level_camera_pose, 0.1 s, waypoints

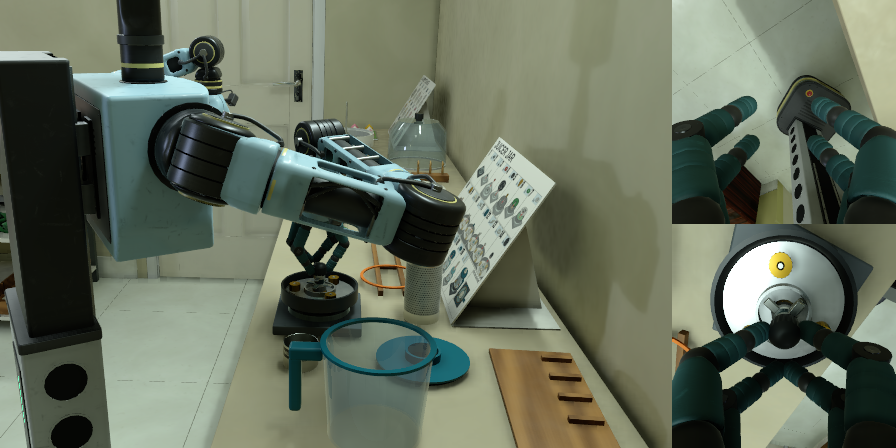R -25 420 1085, -1 100 4, -92 0 -39, 18, tips 18 -17 130, 19 18 130, -19 6 127, -19 -6 127. L -271 306 1442, 0 100 0, 85 0 -53, 42, tips 18 29 131, 19 -29 131, -19 -29 131, -19 29 131. Base. Camera 521, 1 31 95, 100 -2 0
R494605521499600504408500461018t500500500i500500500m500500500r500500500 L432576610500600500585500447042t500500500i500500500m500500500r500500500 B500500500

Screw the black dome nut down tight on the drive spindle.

R497606522502600505404500528004t500512496i500482493m500494497r500506497 L432576610500600498585499447043m500499500r500501500 B501500500
